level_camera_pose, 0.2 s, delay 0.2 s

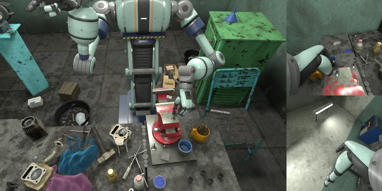R -246 197 493, 36 -6 -93, -93 -6 -36, 72, tips 15 -12 123, 15 106 124, 6 44 74, -10 40 66. L 162 717 497, -38 91 -15, -38 -1 92, 0, tips 15 -37 124, 16 -52 125, 7 -44 67, -10 -40 60. Camera 915, 0 76 66, 100 0 0
R438549373536494407407494464072t500500500i500500500m500500500r500500500 L541679374462591485462499592000t500500500i500500500m500500500r500500500

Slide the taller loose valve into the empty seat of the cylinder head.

R441555373541494409409501459064t500507501i500494501r500499501 L541674374462591485462499592000t501494498i501507498m500500497r500499499
